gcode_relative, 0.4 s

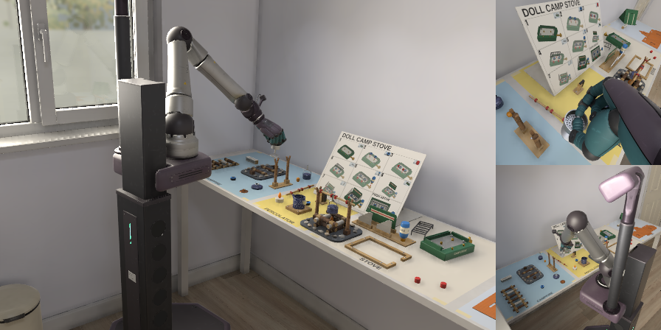R 514 -92 218, 40 9 -91, 19 -98 -2, 0, tips 18 37 106, 19 53 108, 6 45 62, -10 43 56, -22 42 51. Base. Camera -1004 -1306 746, 71 64 -31, 68 -73 4

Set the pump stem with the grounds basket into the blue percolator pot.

G91 G1 X-37.2 Y-82.3 Z-16.4 A0.0 B-0.1 C-15.9 S0.0
